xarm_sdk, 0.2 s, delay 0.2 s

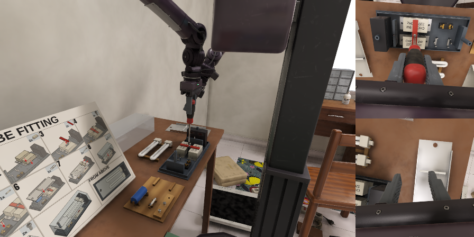R 335 -285 153, 41 11 -91, 26 -97 0, 46. L 244 -98 203, 0 0 -100, 2 100 0, 29. Base. Camera -16 635 454, 37 -86 -35, -91 -40 2
right.set_servo_cartesian([335.2, -284.6, 153.0, 179.9, -24.8, 15.0])
right.set_gripper_position(354)
left.set_servo_cartesian([244.4, -98.4, 203.3, -179.9, 0.2, 178.8])
left.set_gripper_position(226)
base.move(0.0, 0.0, 0.0)

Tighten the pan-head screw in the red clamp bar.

right.set_servo_cartesian([335.2, -284.7, 152.9, 179.9, -24.8, 15.1])
left.set_servo_cartesian([244.2, -97.9, 209.5, -180.1, 0.1, 198.0])
left.set_gripper_position(153)
